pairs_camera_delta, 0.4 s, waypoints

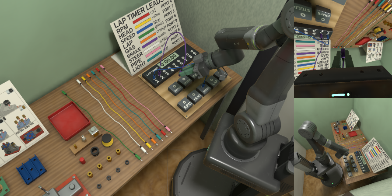R 158 -112 1068, -76 27 60, -27 70 -66, 11. Base. Camera 1042, 1 -56 -83

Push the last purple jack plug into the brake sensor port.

position x=+0 y=-1 z=+83 rotation rx=+11.2 ry=+5.3 rz=-0.9 grip=-11 | base forward=+0 left=+0 turn_left=+0.0
